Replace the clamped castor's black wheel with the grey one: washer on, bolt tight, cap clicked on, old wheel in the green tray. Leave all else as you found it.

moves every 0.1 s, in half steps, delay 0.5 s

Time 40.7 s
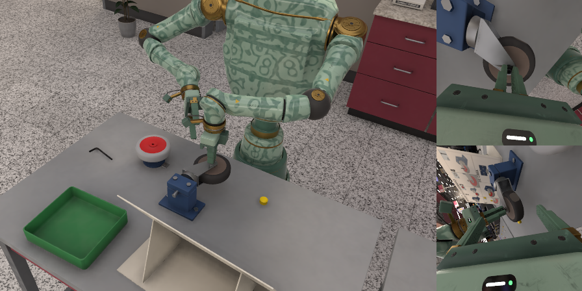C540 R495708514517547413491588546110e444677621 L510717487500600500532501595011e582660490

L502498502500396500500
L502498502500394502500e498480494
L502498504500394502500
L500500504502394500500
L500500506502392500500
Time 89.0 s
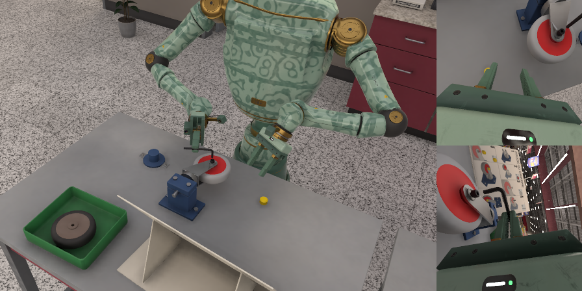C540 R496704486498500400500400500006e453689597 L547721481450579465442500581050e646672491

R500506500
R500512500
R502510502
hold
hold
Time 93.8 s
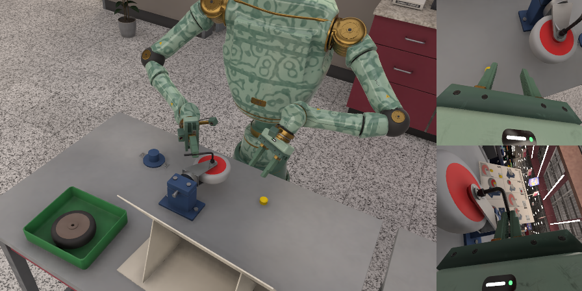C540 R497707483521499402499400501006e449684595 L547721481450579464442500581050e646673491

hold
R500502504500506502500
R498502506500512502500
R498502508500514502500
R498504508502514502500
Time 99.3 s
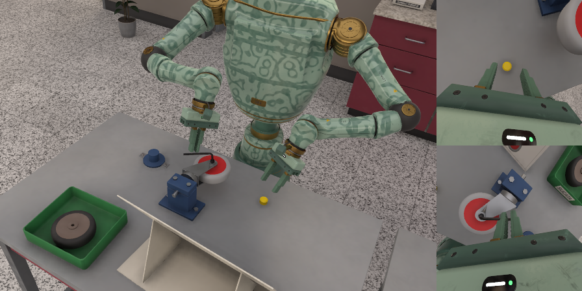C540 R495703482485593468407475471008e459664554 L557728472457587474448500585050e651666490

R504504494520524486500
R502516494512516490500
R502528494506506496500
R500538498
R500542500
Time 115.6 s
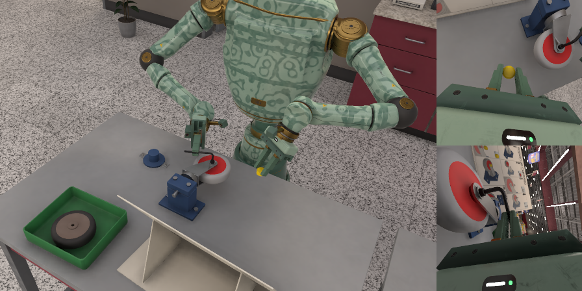C540 R496707486494500400500400500006e450682588 L547709468456586476452500588026e643659484

R468488534533526420500
R446498534533532424500
R426508535531540426500
R414516535530546430500
R410518535530550432500e472450536
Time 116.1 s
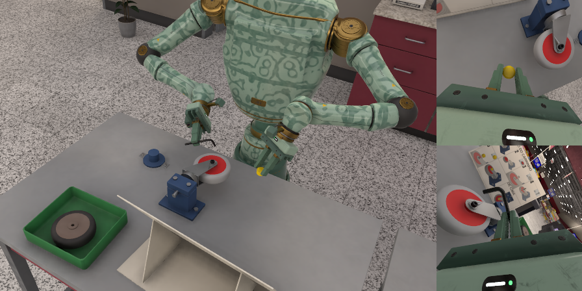C540 R495701493494526404445418482006e445679594 L547709468456586476452500588026e644659484

R410518535530554436500
R410518535528560440500
R410516537528564444500
R408514539528568448500
R412516539526570452500
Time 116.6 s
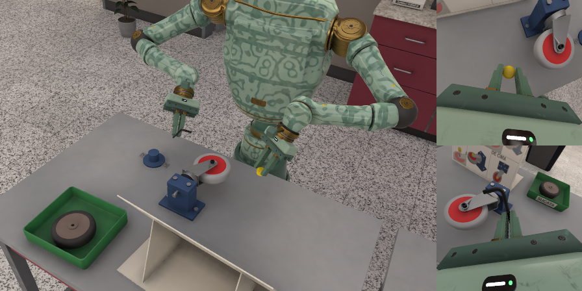C540 R475703502489558419402478497006e438668605 L547709468456586476452500588026e644659484

R412516537524574458500
R410514537526576462500 L496500504
R412512539526578468500 L472500514
R414514537526582472500 L446500526
R420524531524582478500 L434498532
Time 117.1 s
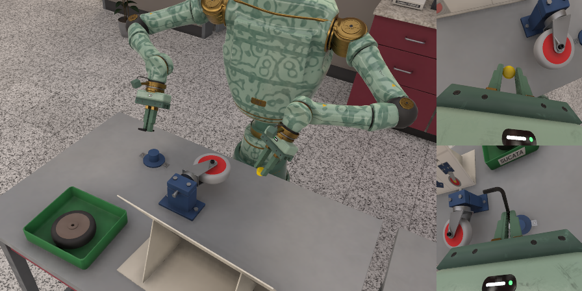C540 R450708512485582445420522555006e434659611 L547709468456586476452500588026e644659484

R428536524524584482500 L432498534
R442554510518582480500 L434498532
R452572496512580478500 L434498532
R462588486510580478500 L432498532500500500500
R470594482510576480500 L432498534
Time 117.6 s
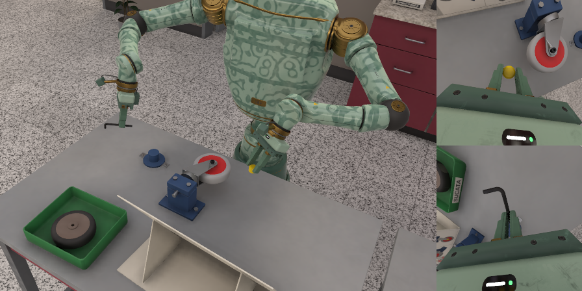C540 R426713522484596478489520597006e434656607 L537710473456587476452500588026e633661482

R486584488506546490500 L434498532
R498568496502514498500 L440500530
R502550500 L464512522
R502534500 L488522508
R502516500 L500518500
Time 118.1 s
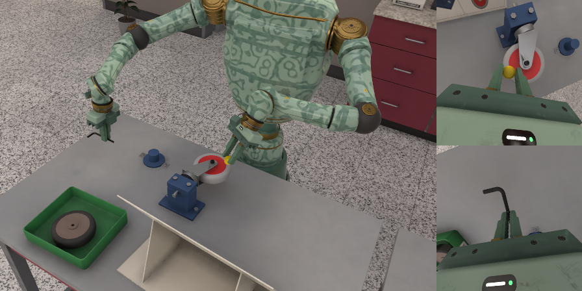C540 R414733521499600499562501578006e439664588 L518709482456587476452500588026e613663481

hold
R500500502
R500500502500500500519 L502498502
hold
hold
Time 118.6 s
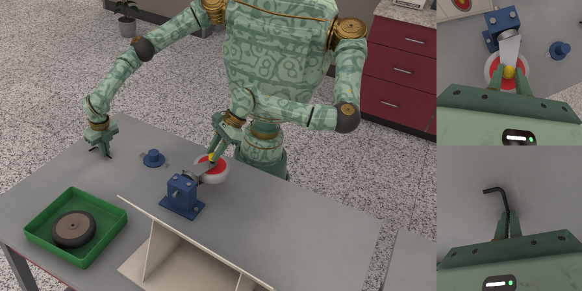C540 R413745520501600500567500574006e443670583 L509713486456587476452500588026e604666483

hold
hold
hold
R500454500 L498508502
R500410500500500502507 L498514504
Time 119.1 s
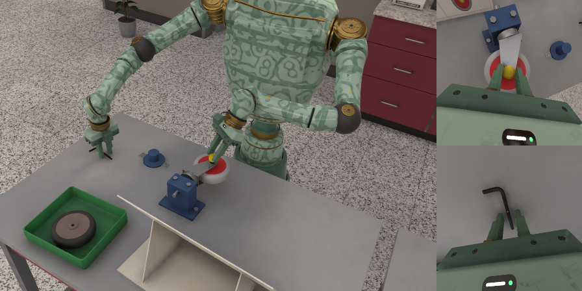C540 R413745520500600500567500574025e443670583 L510713486456587476452500588026e605666483

R504408504494500510500 L500516504
R508430508488500516512e472464558 L500516502
R510446510484500522500 L500516502
R512452510480500526509 L500514502
R512456510480500526500 L502518500
R512456508480500526509 L500520500
R510456508480500526500 L500522500
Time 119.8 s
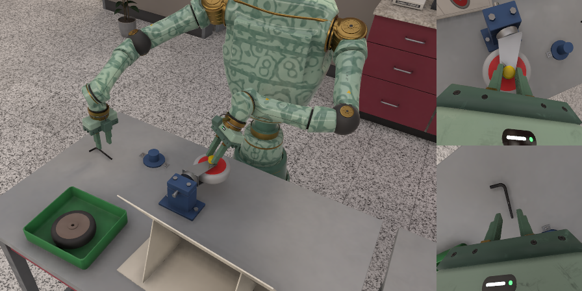C540 R414730521495600497567506574042e437662593 L509716486456587476452500588026e604668484

R510458508482500524500
R506474502488500514500
hold
hold
hold
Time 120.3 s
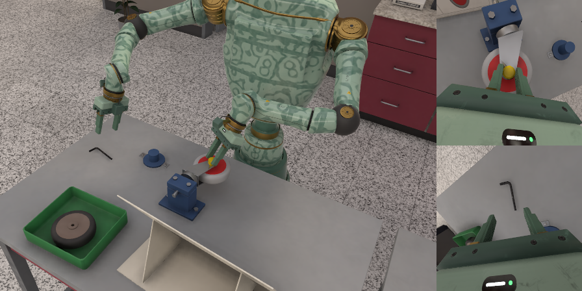C540 R417716523471593478562536570060e434656608 L509717486455586476452500588026e605668484

hold
hold
hold
hold
hold
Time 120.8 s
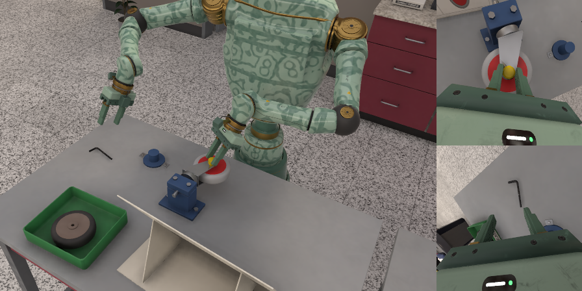C540 R418712524463588472558546567060e433655611 L509717486455586475452500588026e605668484

L500514502
L500508502
R498500498 L500500502
L500494502
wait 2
L500496502
L500500502500500500524
hold
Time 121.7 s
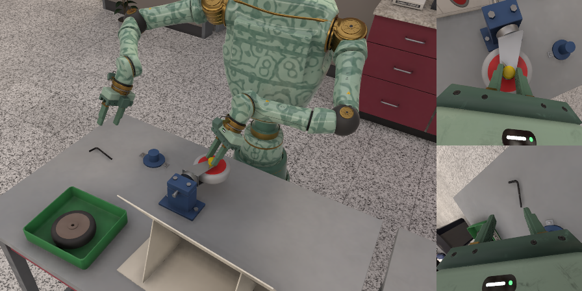C540 R418712524463589472558546567060e433655611 L509717486456587476452500588026e604668484

hold
hold
L504496500
L504472500
L510446502
L532436504
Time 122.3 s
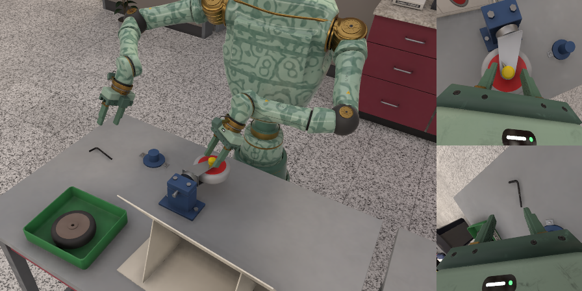C540 R418712524463588472558546567060e433655611 L509717486456587476452500588050e604668484

L558436508e548470482
L578438511
L586440513
L588440513
L582446511
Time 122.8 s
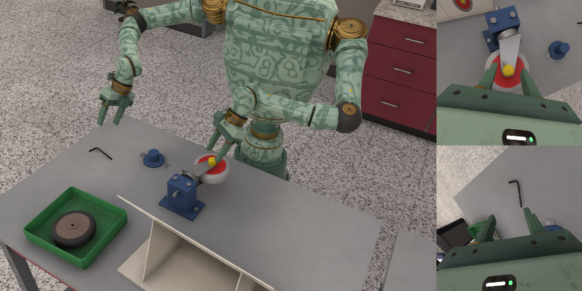C540 R418712524463589472558546567060e433655611 L512708487456587476452500588050e607663481

L552466506
L520488502
hold
hold
hold
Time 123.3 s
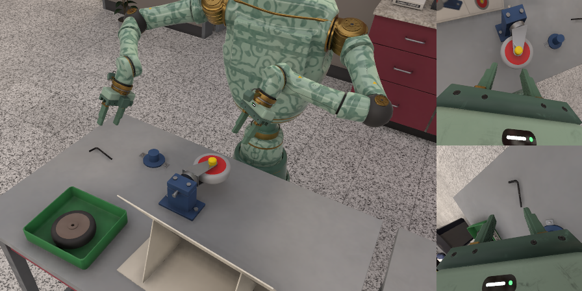C540 R418712524463588472558546567060e433655611 L534691490455586476452500588050e626653478

hold
hold
hold
hold
hold
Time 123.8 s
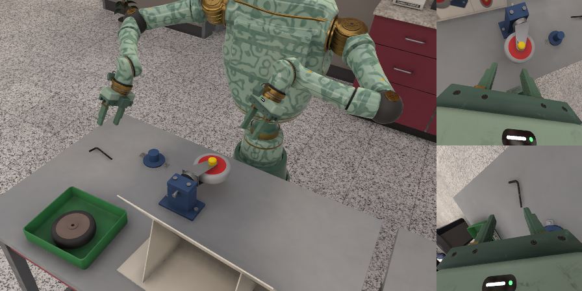C540 R418712524463589472558546567060e433655611 L537690490456587476452500588050e628651478

hold
hold
hold
hold
hold
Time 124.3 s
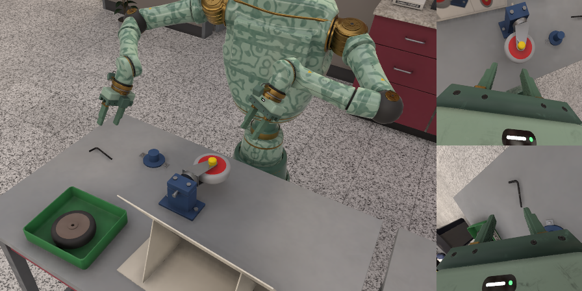C540 R418712524463588472558546567060e433655611 L537690490456587476452500588050e628651478

hold
hold
hold
hold
hold
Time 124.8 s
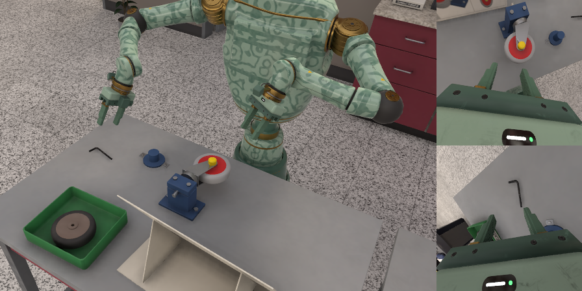C540 R418712524463588472558546567060e433655611 L537690490456587476452500588050e628651478

done
